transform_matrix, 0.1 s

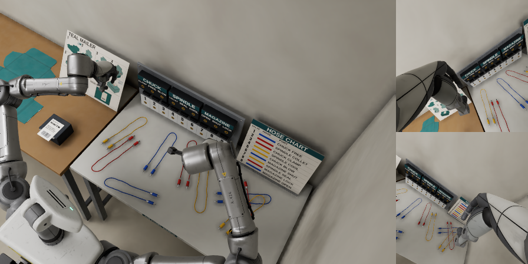R 489 -286 622, 0 0 -100, 100 0 0, 11, tips 17 32 122, 18 70 124, 7 47 80, -11 43 71. L 627 233 529, 0 0 -100, -100 0 0, 11, tips 16 -31 122, 18 -70 124, 7 -47 80, -10 -44 72. Base. Camera -72 -490 1715, 50 22 -84, 51 -86 8
right matrix: 0.000 1.000 0.001 0.489 1.000 0.000 0.004 -0.286 0.004 0.001 -1.000 0.622; gripper: 0.011; thumb: 0.017 0.032 0.122; index: 0.018 0.070 0.124; middle: 0.007 0.047 0.080; ring: -0.011 0.043 0.071
left matrix: -0.001 -1.000 0.001 0.627 -1.000 0.001 0.005 0.233 -0.005 -0.001 -1.000 0.529; gripper: 0.011; thumb: 0.016 -0.031 0.122; index: 0.018 -0.070 0.124; middle: 0.007 -0.047 0.080; ring: -0.010 -0.044 0.072
base: 0.000 0.000 0.000

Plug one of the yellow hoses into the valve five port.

right matrix: 0.000 1.000 -0.003 0.494 1.000 0.000 0.001 -0.282 0.001 -0.003 -1.000 0.621; thumb: 0.016 0.031 0.122; middle: 0.007 0.047 0.079; ring: -0.011 0.043 0.070
left matrix: 0.000 -1.000 -0.003 0.632 -1.000 0.000 0.001 0.237 -0.001 0.003 -1.000 0.526; middle: 0.006 -0.047 0.081; ring: -0.010 -0.043 0.071
base: 0.038 0.027 -0.003
